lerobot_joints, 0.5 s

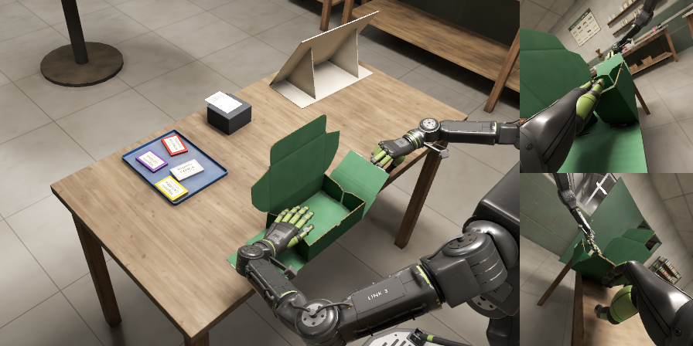R joints 39 57 -59 90 144 -46 -93, 460 -162 854, 15 58 -80, 19 78 60, 43, tips 15 18 124, 23 76 126, 6 76 125, -10 40 66, -22 39 60. L joints 44 53 -64 72 144 -61 -92, 466 209 807, -1 -53 -85, -24 82 -52, 28, tips 50 -105 74, 27 -144 97, 4 -153 102, -17 -144 97, -40 -122 86. Torso joints 402. Base. Camera -57 936 1921, 50 -53 -69, -70 -71 5
{"right_j1.pos": 39.4, "right_j2.pos": 57.2, "right_j3.pos": -58.6, "right_j4.pos": 89.7, "right_j5.pos": 144.5, "right_j6.pos": -46.2, "right_j7.pos": -93.1, "right_grip.pos": 44, "right_thumb_x.pos": 14.7, "right_thumb_y.pos": 18.3, "right_thumb_z.pos": 124.2, "right_index_x.pos": 23.4, "right_index_y.pos": 75.9, "right_index_z.pos": 125.6, "right_middle_x.pos": 6.0, "right_middle_y.pos": 76.0, "right_middle_z.pos": 125.0, "right_ring_x.pos": -9.8, "right_ring_y.pos": 40.2, "right_ring_z.pos": 66.3, "right_little_x.pos": -21.6, "right_little_y.pos": 39.0, "right_little_z.pos": 59.8, "left_j1.pos": 44.1, "left_j2.pos": 53.1, "left_j3.pos": -63.6, "left_j4.pos": 72.4, "left_j5.pos": 143.9, "left_j6.pos": -60.6, "left_j7.pos": -92.2, "left_grip.pos": 29, "left_thumb_x.pos": 50.3, "left_thumb_y.pos": -105.4, "left_thumb_z.pos": 74.3, "left_index_x.pos": 26.8, "left_index_y.pos": -143.5, "left_index_z.pos": 96.8, "left_middle_x.pos": 4.3, "left_middle_y.pos": -153.5, "left_middle_z.pos": 101.7, "left_ring_x.pos": -17.4, "left_ring_y.pos": -144.4, "left_ring_z.pos": 97.2, "left_little_x.pos": -40.1, "left_little_y.pos": -122.1, "left_little_z.pos": 85.6, "t1.pos": 402.0, "forward.pos": 0.0, "left.pos": 0.0, "turn_left.pos": 0.0}

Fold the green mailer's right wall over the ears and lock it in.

{"right_j1.pos": 33.3, "right_j2.pos": 47.4, "right_j3.pos": -45.5, "right_j4.pos": 89.2, "right_j5.pos": 142.5, "right_j6.pos": -51.3, "right_j7.pos": -91.3, "right_grip.pos": 45, "right_thumb_x.pos": 14.8, "right_thumb_y.pos": 18.9, "right_thumb_z.pos": 124.2, "right_index_x.pos": 23.4, "right_index_y.pos": 75.9, "right_index_z.pos": 125.6, "right_middle_x.pos": 6.0, "right_middle_y.pos": 76.4, "right_middle_z.pos": 125.0, "right_ring_x.pos": -9.8, "right_ring_y.pos": 40.3, "right_ring_z.pos": 66.6, "right_little_x.pos": -21.0, "right_little_y.pos": 39.1, "right_little_z.pos": 60.3, "left_j1.pos": 43.7, "left_j2.pos": 52.6, "left_j3.pos": -64.0, "left_j4.pos": 71.7, "left_j5.pos": 143.5, "left_j6.pos": -60.7, "left_j7.pos": -92.6, "left_grip.pos": 29, "left_thumb_x.pos": 49.0, "left_thumb_y.pos": -105.4, "left_thumb_z.pos": 76.2, "left_index_x.pos": 26.6, "left_index_y.pos": -142.7, "left_index_z.pos": 97.4, "left_middle_x.pos": 4.3, "left_middle_y.pos": -153.5, "left_middle_z.pos": 101.7, "left_ring_x.pos": -17.3, "left_ring_y.pos": -144.4, "left_ring_z.pos": 97.2, "left_little_x.pos": -39.7, "left_little_y.pos": -121.7, "left_little_z.pos": 86.8, "t1.pos": 401.4, "forward.pos": 0.0, "left.pos": -0.1, "turn_left.pos": 0.0}
